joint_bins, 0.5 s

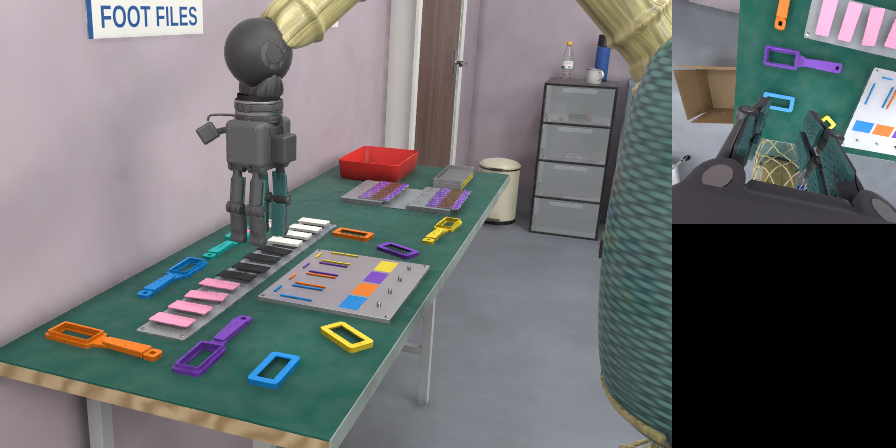R joints 141 -5 47 99 -31 -53 60, 624 195 212, 0 0 -100, 2 -100 0, 43. Torso joints 534. Camera 108 985 503, 43 -85 -29, -89 -46 3

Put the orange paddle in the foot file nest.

90 113 117 72 122 115 106 99 128
